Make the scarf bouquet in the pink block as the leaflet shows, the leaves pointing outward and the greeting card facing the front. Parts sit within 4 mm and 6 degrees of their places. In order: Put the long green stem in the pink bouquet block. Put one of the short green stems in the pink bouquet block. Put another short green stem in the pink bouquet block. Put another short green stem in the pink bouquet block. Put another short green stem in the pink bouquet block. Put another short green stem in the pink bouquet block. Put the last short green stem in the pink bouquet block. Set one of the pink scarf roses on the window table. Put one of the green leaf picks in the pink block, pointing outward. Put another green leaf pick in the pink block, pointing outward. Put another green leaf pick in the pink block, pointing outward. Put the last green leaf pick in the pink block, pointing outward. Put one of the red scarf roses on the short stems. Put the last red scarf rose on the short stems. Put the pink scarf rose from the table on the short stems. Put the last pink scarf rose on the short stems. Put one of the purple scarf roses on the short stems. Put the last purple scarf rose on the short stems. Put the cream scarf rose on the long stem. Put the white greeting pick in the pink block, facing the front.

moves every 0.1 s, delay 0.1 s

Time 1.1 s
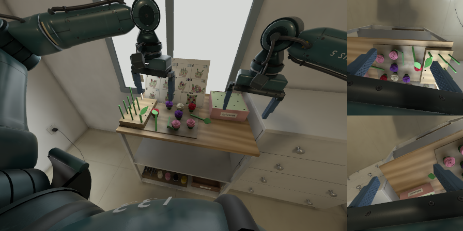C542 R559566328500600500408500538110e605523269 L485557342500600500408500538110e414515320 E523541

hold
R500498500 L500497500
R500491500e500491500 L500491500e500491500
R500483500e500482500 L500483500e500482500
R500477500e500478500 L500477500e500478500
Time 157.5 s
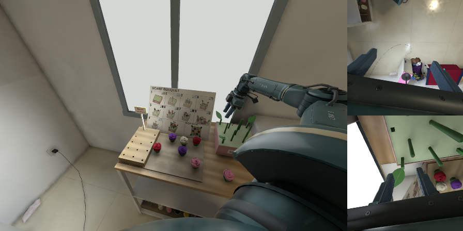C537 R576604393479598505491503400055e603542317 L397561228501600500456500410110e384537160 E464537

R459486478501483493500
R455500477501483494500
R455511476501483494500
R457522478500483494500
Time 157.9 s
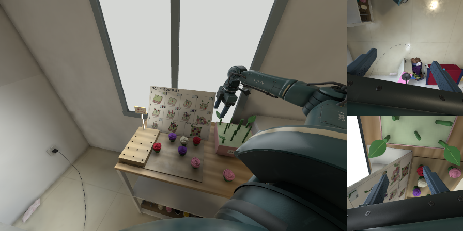C537 R558599383487599503517505402071e602542318 L397561228501600500456500410110e384537160 E464537

R461529480500483494500
R465535481500483494500
R469538483499484495500
R476539487499487496500e483510514
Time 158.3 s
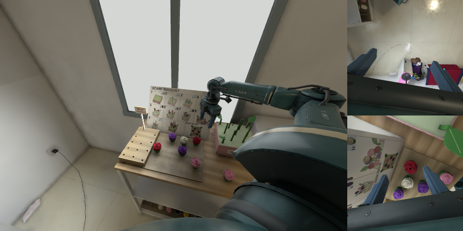C537 R541613375497600501543502410071e596547324 L397561228501600500456500410110e384537160 E464537

R483538491500492497500
R491531496500496499500
R497524498
R500513500
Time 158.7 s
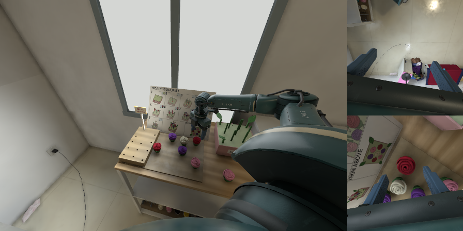C537 R535628371500600500552500415071e591551327 L397561228501600500456500410110e384537160 E464537

hold
R500500500
hold
R500502500
R500510500
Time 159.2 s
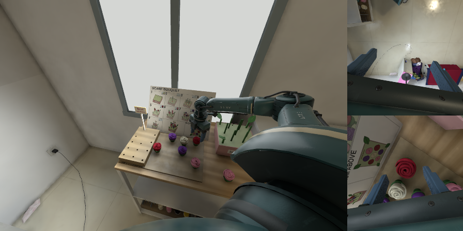C537 R535630371500600500552500415071e591551327 L397561228501600500456500410110e384537160 E464537

R500518499
R500520499
R500518499
R500510500
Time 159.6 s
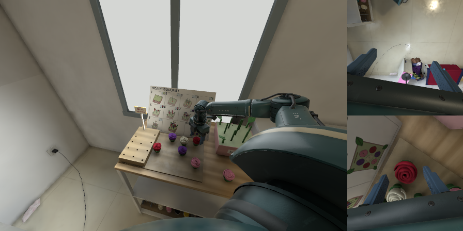C537 R534638371500600500552500415071e589554328 L397561228501600500456500410110e384537160 E464537

hold
hold
R500500500500500500460
R500500500500500500460
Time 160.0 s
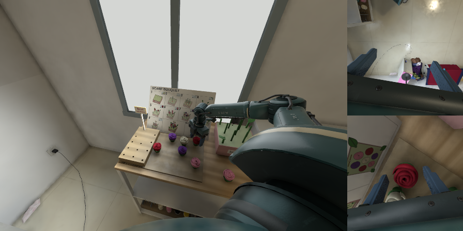C537 R535639371500600500552500415068e589554328 L397561228501600500456500410110e384537160 E464537

R500500500500500500460
R500500500500500500460
R500500500500500500490
R500500500500500500490
R500500500500500500490
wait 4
R501486500
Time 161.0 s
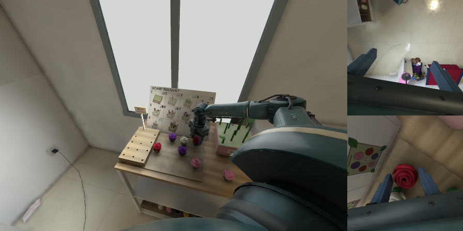C537 R535639371500600500552500415052e589554328 L397561228501600500456500410110e384537160 E464537

R504470500500501500500
R513461500500505500500
R521458499500508500500
R527458500500511500500
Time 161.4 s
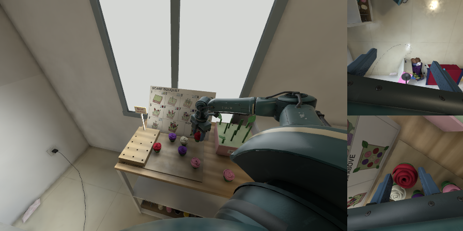C537 R539626371500600500548500412052e596548324 L397561228501600500456500410110e384537160 E464537

R531459500499513500500
R535461500499514500500
R537463500500514500500
R539466500500514500500
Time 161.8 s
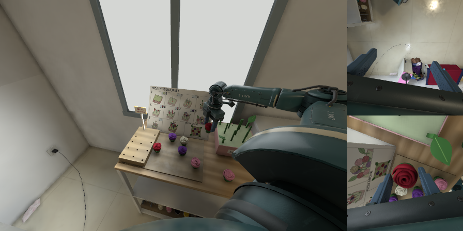C537 R553608371500600500529500404052e605542315 L397561228501600500456500410110e384537160 E464537

R541468500499514500500
R543471500499514500500
R546475500500514500500
R548479500500514500500e512497481
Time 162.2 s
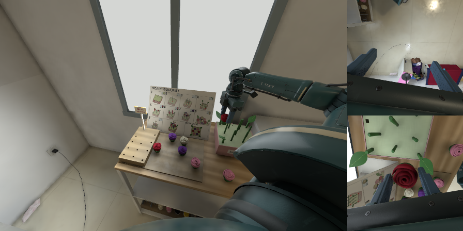C537 R572594371500600500508500400052e611537305 L397561228501600500456500410110e384537160 E464537

R550484501500514499500
R551492501500514499500
R550500500500513500500
R541511500500509500500
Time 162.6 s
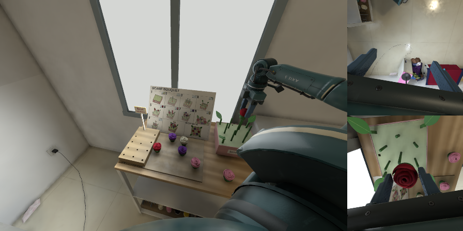C537 R594588371500600500487500401052e615536298 L397561228501600500456500410110e384537160 E464537

R530520500500505499500
R517523501
R506521500
R500512500
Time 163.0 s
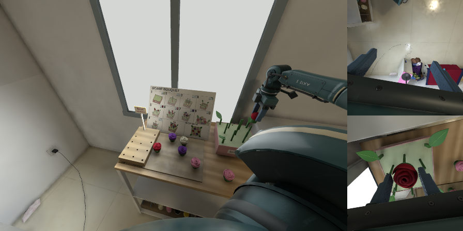C537 R605597371500600500480500402052e615535297 L397561228501600500456500410110e384537160 E464537

R499504500
hold
hold
R500503501
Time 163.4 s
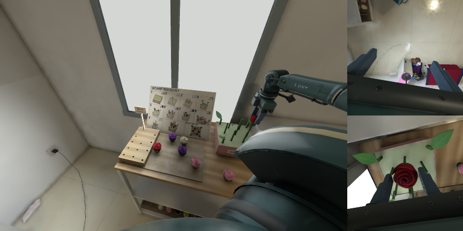C537 R605599371500600500480500402052e615535297 L397561228501600500456500410110e384537160 E464537

R500507501
R500509500
R500510500
R500511500
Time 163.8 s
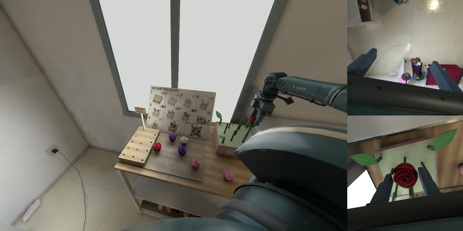C537 R605603371500600500480500402052e615536298 L397561228501600500456500410110e384537160 E464537

R500511500
R500510500
R500508500
hold
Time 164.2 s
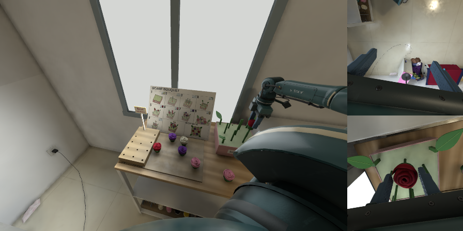C537 R605607372500600500480500402052e615536299 L397561228501600500456500410110e384537160 E464537

hold
R500502500
hold
R500502500500500500511
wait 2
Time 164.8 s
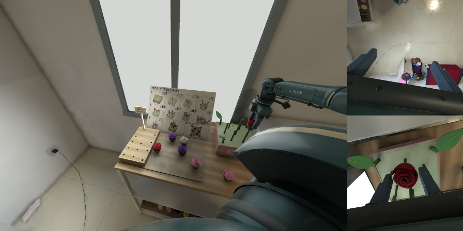C537 R605607372500600500480500402063e615536299 L397561228501600500456500410110e384537160 E464537

hold
hold
hold
hold
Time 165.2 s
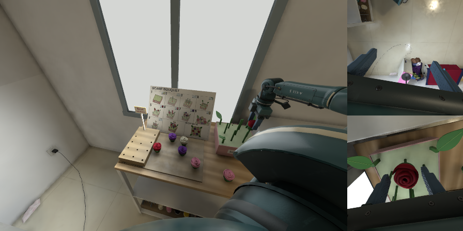C537 R605607371500600500480500402063e615536299 L397561228501600500456500410110e384537160 E464537

hold
hold
hold
R500485500
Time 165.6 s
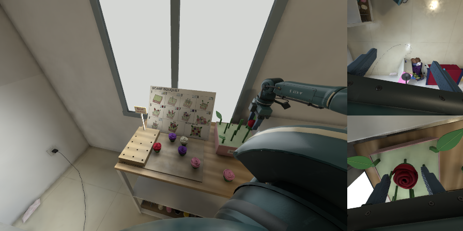C537 R605607371500600500480500402063e615536299 L397561228501600500456500410110e384537160 E464537

R496470499500499500508e503502494
R480470498500497500500
R462479497500494500500
R452490496500489500500
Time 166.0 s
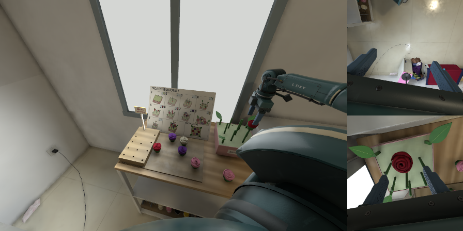C537 R596596371500600500485500401071e615536298 L397561228501600500456500410110e384537160 E464537

R449500495499484500500
R450506495499482500500
R451508496500481500500
R451509496500481501500
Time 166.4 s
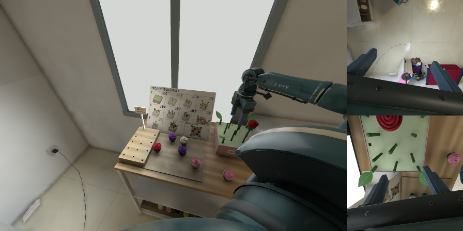C537 R574597369501600500511500401071e612538304 L397561228501600500456500410110e384537160 E464537

R451510496500481501500
R452510496500481500500
R452510495500481500500
R451510495500481500500
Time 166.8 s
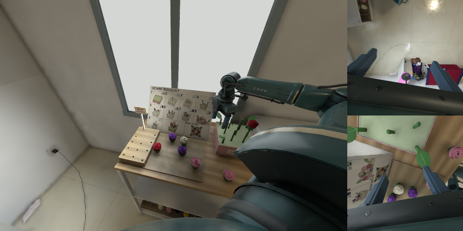C537 R552602366500600500540500408071e606541314 L397561228501600500456500410110e384537160 E464537

R452510496500481500500
R452511495500481501500
R452511495500481501500e474508524
R452510496500481500500
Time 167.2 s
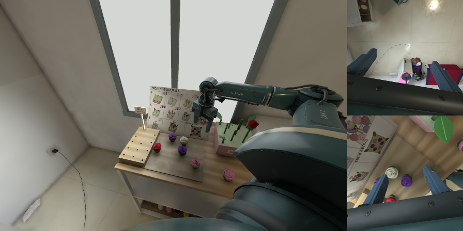C537 R531607364500600500565500424071e595546325 L397561228501600500456500410110e384537160 E464537

R452509497500482500500
R452510495500482500500
R452510495500481500500
R452512495500481500500
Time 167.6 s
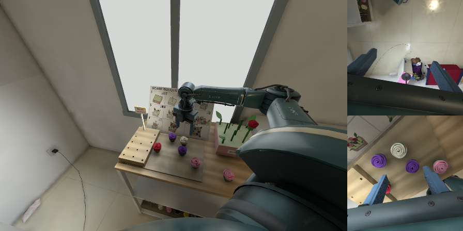C537 R509611362501600500584499446071e579550335 L397561228501600500456500410110e384537160 E464537

R452513496500481501500
R451516496501482501500
R452519495501484500500
R458523496500488500500
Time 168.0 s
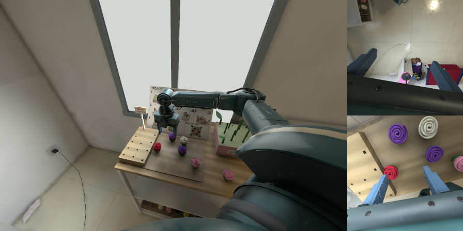C537 R485619360501600500596499473071e560556340 L397561228501600500456500410110e384537160 E464537

R467526497500493501500
R481526499
R493523499
R499513500
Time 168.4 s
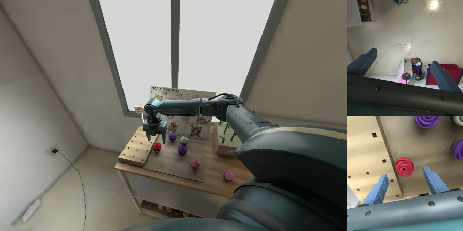C537 R478629359500600500597500477071e550561340 L397561228501600500456500410110e384537160 E464537

R500504500500500500500
hold
hold
R499509499
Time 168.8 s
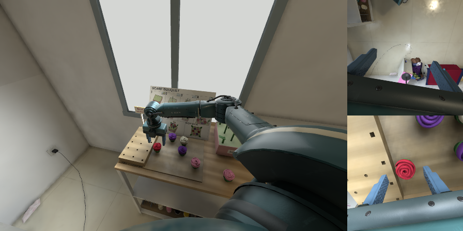C537 R478630359500600500597500477071e550562340 L397561228501600500456500410110e384537160 E464537

R498519498
R499521498500499500500
R500517500
R500510500
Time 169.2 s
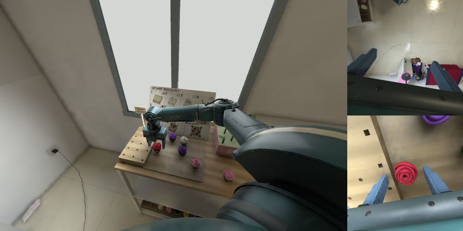C537 R478638359500600500597500477071e548565339 L397561228501600500456500410110e384537160 E464537

hold
hold
R500501499500500500460
R500501499500500499460
